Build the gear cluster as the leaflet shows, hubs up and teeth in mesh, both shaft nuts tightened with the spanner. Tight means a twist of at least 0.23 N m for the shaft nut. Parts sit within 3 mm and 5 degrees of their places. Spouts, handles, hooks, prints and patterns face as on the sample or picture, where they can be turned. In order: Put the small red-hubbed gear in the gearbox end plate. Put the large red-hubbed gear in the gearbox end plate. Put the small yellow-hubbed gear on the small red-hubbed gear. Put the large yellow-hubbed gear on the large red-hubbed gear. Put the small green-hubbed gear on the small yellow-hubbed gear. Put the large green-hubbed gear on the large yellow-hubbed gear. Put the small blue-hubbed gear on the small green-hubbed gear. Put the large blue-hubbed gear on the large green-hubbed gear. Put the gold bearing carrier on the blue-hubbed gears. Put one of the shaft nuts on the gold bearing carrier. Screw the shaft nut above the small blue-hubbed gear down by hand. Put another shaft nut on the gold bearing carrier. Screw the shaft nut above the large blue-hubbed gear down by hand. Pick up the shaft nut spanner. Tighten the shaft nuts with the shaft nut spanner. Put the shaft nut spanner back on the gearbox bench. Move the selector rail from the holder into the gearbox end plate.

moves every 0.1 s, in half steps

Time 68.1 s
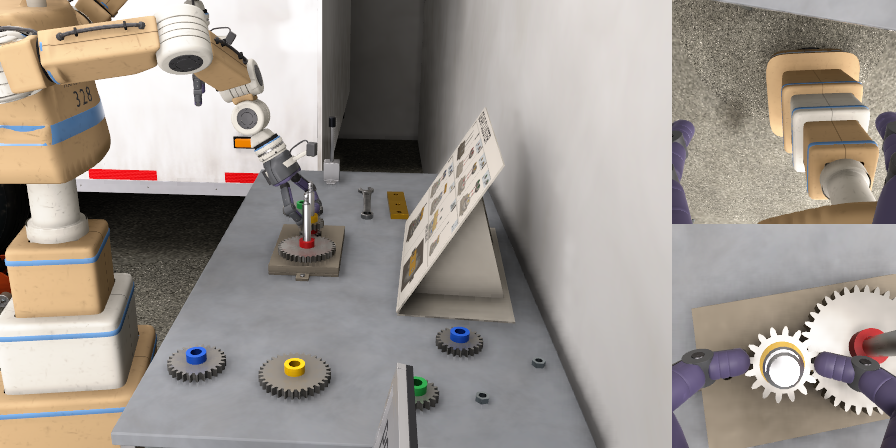C521 R487628579551585485472500404043t500469630i500529630e433538550 L421580654500600500512500401126t500575646i500426647e393498700

Rt500500501i500502500
Rt500501500
hold
R497488497
R497468497
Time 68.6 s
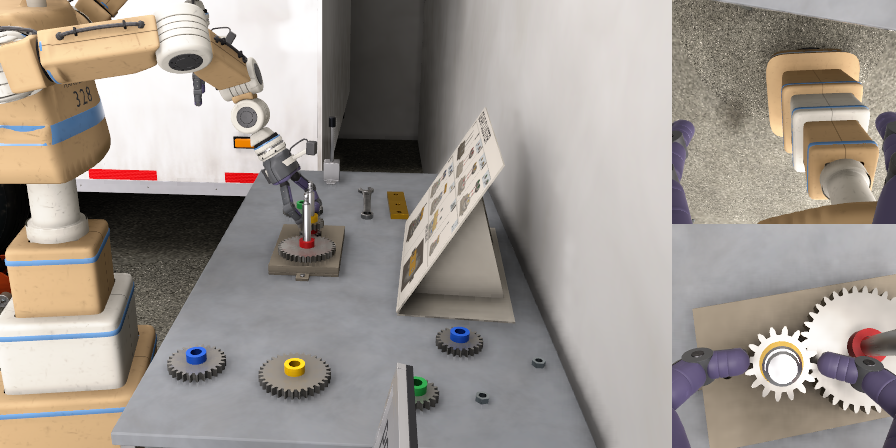C521 R487627579551585485472500404043t500470630i500529630e433537549 L421580654500600500512500401126t500575646i500426647e393498700

R497444500
R497426500
R494412497500502500500
R487408491500506503500
